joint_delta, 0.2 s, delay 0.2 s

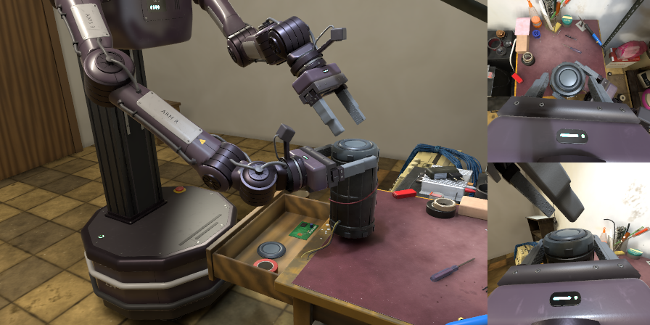R joints 43 23 -69 38 16 51 59, 698 -113 273, 61 79 10, 79 -61 1, 90. L joints 44 -11 -45 62 6 -68 34, 681 -111 336, 65 -9 -76, -13 -99 0, 78. Torso joints 505. Camera 945 -868 571, -52 77 -37, 84 54 -6

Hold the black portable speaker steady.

R500500501500501501501490 L511487504450499539503500
